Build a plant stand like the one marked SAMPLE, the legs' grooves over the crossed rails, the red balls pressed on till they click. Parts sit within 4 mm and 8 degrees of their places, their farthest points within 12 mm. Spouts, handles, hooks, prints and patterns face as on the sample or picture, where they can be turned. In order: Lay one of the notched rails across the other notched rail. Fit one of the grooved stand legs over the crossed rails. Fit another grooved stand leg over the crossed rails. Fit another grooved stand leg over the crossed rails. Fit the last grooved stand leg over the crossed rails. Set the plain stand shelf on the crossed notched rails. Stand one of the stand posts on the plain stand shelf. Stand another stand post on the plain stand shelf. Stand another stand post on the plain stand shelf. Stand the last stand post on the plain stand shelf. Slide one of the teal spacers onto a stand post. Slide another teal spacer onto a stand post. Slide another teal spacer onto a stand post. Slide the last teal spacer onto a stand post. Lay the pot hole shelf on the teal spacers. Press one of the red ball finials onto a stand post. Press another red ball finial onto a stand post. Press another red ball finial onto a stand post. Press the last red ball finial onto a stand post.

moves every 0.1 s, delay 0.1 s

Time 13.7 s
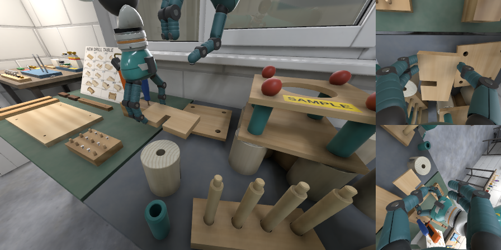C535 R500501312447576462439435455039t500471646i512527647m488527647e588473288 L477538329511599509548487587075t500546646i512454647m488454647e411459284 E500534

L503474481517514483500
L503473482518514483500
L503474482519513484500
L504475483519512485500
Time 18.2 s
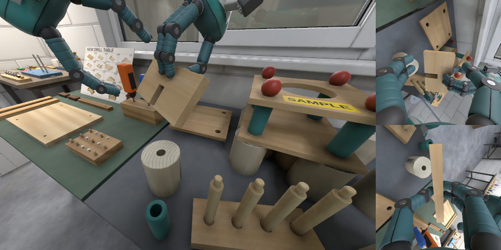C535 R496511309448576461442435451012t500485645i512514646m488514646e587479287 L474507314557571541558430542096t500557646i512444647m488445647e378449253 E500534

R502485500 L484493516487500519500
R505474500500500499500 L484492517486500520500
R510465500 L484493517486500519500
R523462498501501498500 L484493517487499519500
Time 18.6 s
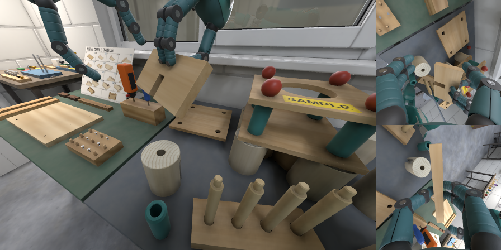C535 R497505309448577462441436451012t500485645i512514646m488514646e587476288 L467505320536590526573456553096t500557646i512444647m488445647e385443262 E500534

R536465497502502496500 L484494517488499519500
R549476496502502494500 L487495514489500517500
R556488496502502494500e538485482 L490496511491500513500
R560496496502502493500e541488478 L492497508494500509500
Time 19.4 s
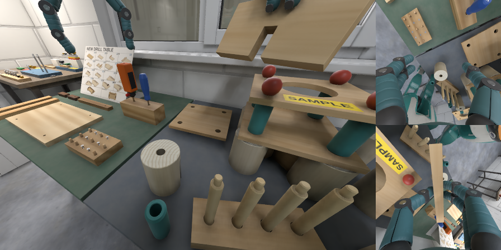C535 R538490307459586470429449452012t500485645i512514646m488514646e614462274 L457501329501600500581499559096t500557646i512444647m488445647e404438276 E500534

R560500496503503493500e528490469
R560500496503503493500e525490469
R560499496503503493500e522489469
R560501496502503493500e519489470
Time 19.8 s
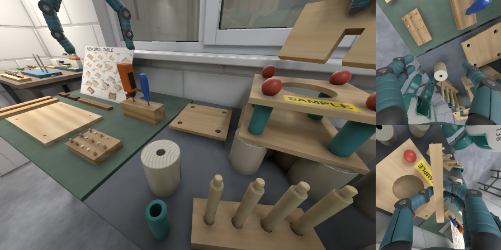C535 R565490305466591476422459452012t500485645i512514646m488514646e627458261 L457501329501600501581499559096t500557646i512444647m488445647e403438275 E500534

R560500496503503493500
R560500496503503493500
R560499496503503493500
R560500496503503493500
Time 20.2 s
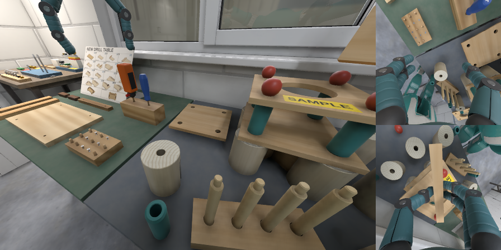C535 R591491304474595482417468455012t500485645i512514646m488514646e635454247 L457501329501600501581499559096t500557646i512444647m488445647e403438276 E500534

R560500496504504493500
R560500496504504494500 L500500500500500501500
R560500496504503494500
R560500496504503493500
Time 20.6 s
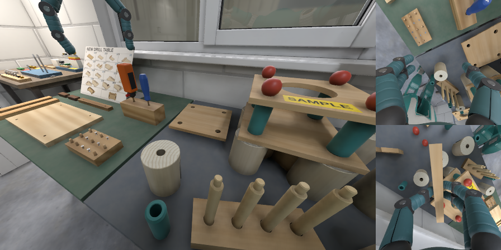C535 R618491303482598488412479458012t500485645i512514646m488514646e638450237 L457501329501600501581499559096t500557646i512444647m488445647e404438276 E500534

R559500496504503493500
R559500496504503493500
R559502496504504493500
R556511497503504494500e500500498
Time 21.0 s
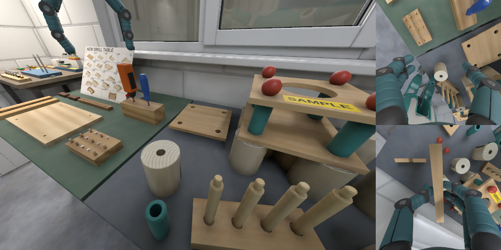C535 R644491301491599494409489461012t500485645i512514646m488514646e640448232 L457501329500600501581499559096t500557646i512444647m488445647e404438276 E500534

R553522497503503495500e500502499
R541535498503502495500
R528547499502502496500
R514555500
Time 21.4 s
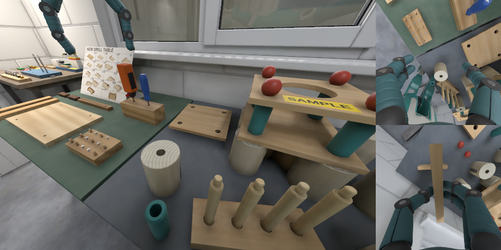C535 R667501300498600499406498465012t500485645i512514646m488514646e640449231 L457501329500600501581499559096t500557646i512444647m488445647e404438276 E500534

R505557500
R500552500
R500542501
R499530501
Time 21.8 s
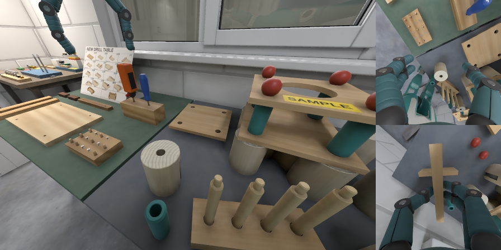C535 R671524300500600500406499466012t500485645i512514646m488514646e641456232 L457501329500600501581499559096t500557646i512444647m488445647e404438276 E500534

R500518500
R500508500
R500502500
hold
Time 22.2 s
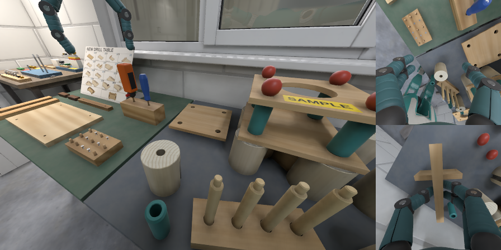C535 R671533300500600500406499466012t500485645i512514646m488514646e641460233 L457501329500600501581499559096t500557646i512444647m488445647e404438276 E500534

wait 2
E492500
E469500
E436500
E403500
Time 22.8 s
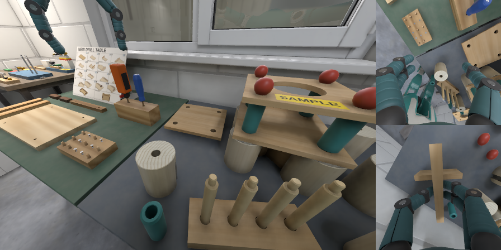C535 R666534311500600500408500460012t500485645i512514646m488514646e641460242 L450501325500600501577499564096t500557646i512444647m488445647e401438269 E496534

E380500
E374500
E386500
E413500
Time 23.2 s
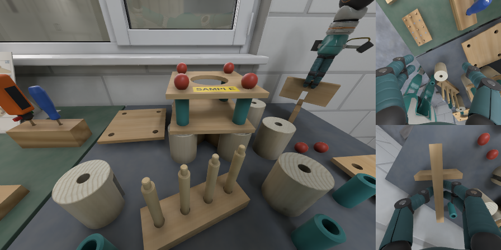C535 R607533378500600500438500421012t500485645i512514646m488514646e618460305 L410501289500600501537499593096t500557646i512444647m488445647e394438216 E468534

hold
hold
hold
hold
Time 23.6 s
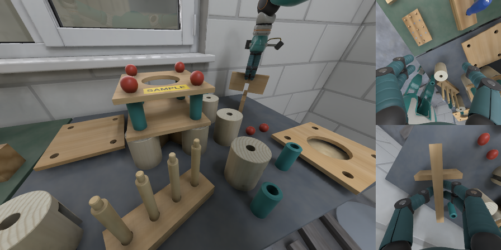C535 R570533398500600500458500409012t500485645i512514646m488514646e597460329 L399501266500600501515499599096t500557646i512444647m488445647e400438191 E455534

hold
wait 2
R500505500498500500500
R501510499497501500500
R500512499497501500500
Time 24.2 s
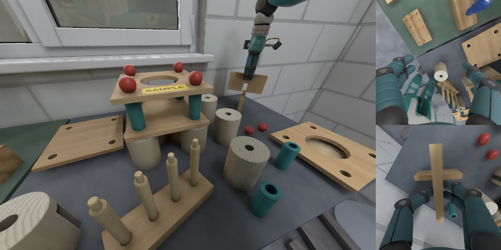C535 R569534398500600499458499409012t500485645i512514646m488514646e596461330 L399501265500600501514499599096t500557646i512444647m488445647e400438190 E454534

R501511500498500499500
R500510500
R500509500500500500500
hold
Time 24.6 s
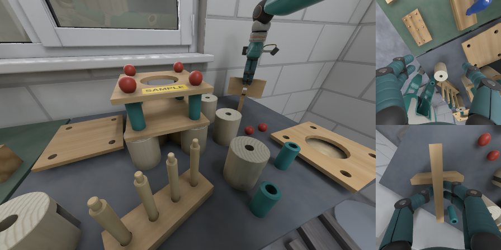C535 R570539398501600495458496409012t500485645i512514646m488514646e594464331 L399501265500600501514499599096t500557646i512444647m488445647e400438190 E454534

hold
hold
R500508499
R500514499
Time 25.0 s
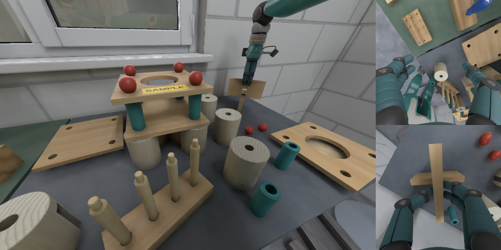C535 R570540398500600496458496409012t500485645i512514646m488514646e594465331 L399501265500600501514499599096t500557646i512444647m488445647e400438190 E454534

R500519500
R500522500501500500500
R500521500
R500517499
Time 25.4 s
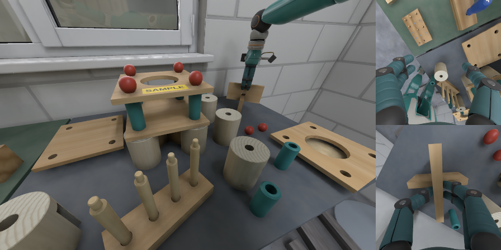C535 R570546398500600496458497409012t500485645i512514646m488514646e594468332 L399501265500600501514499599096t500557646i512444647m488445647e400438190 E454534

R500510499
hold
hold
hold
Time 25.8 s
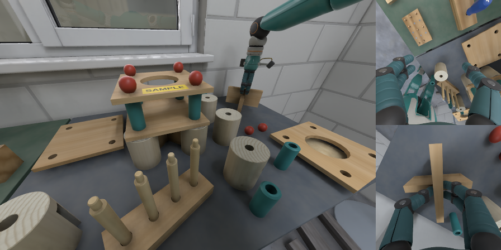C535 R570550398500600497458497409012t500485645i512514646m488514646e593470332 L399501265500600501514499599096t500557646i512444647m488445647e400438190 E454534

R499500500t500511496i500490497m500490497
R499499500t500504499i500497499m500497499
Rt500499500i500501500m500501500
R500498500t500498500i500502500m500502500
R500496500501500500500t500497500i500503500m500503500
R500492500t500496500i500504500m500504500
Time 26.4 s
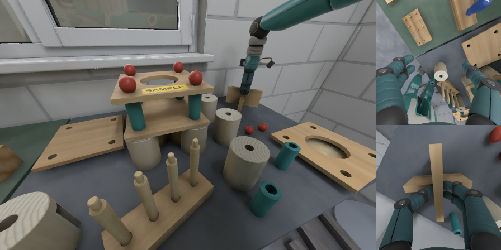C535 R569550398500600497458497409016t500483646i512516647m488516647e593470332 L399501265500600501514499599096t500557646i512444647m488445647e400438190 E454534

R500486500502500500500t500496500i500504500m500504500
R500483500502500501500t500505500i500495500m500495500
R500485500t500505500i500495500m500494500
R500490500501500500500t500505500i500494500
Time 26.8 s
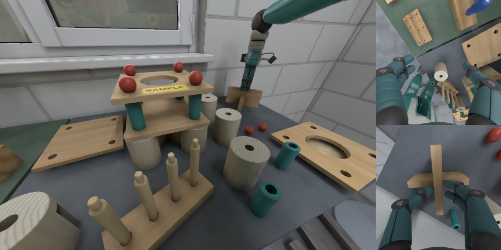C535 R569544398500600499458499409021t500480646i512519647m488519647e596466331 L399501265500600501514499599096t500557646i512444647m488445647e400438190 E454534

R500495501t500505500i500494500m500494500
Rt500505500i500494500m500494500
Rt500505500i500494500m500494500
R500501500t500505500i500494500m500494500
